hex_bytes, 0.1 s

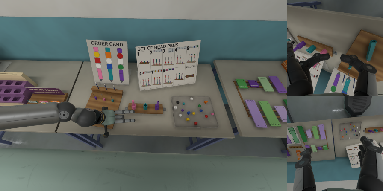R 512 227 253, 0 100 0, -100 0 4, 126, tips 0 -75 145, 23 74 147, 0 74 147, -23 74 147. L -147 685 267, 37 86 34, -92 38 6, 24, tips 0 22 129, 23 -102 129, 0 -20 131, -23 -102 130. Base. Head 2 59. Camera 763, 0 85 52, 100 0 0

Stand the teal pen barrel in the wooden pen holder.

8008008008008008000008008008008008008008008008008008008008258DA7FE6EE895750CEC800800800800800800800800800800800800800800800800800
